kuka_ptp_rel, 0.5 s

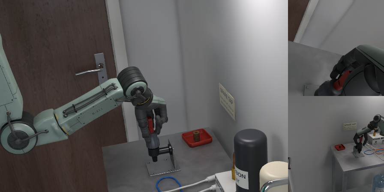R joints -8 0 111 30 -88 -52, 481 171 134, 1 0 -100, 42 91 0, 39, tips 19 27 149, 31 85 150, 8 86 150, -13 49 80. Torso joints 822. Camera 467 -1144 821, 1 92 -39, 99 -6 -12

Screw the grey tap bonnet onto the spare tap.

PTP_REL {A1 0.43, A2 10.85, A3 -13.53, A4 7.70, A5 -18.77, A6 -30.77}
GRIP(26.7)
SET_thumb({thumb_x 0.2, thumb_y 6.2, thumb_z 0.0})
SET_index({index_x 0.0, index_y -7.8, index_z 0.0})
SET_middle({middle_x 0.0, middle_y -5.3, middle_z 0.0})
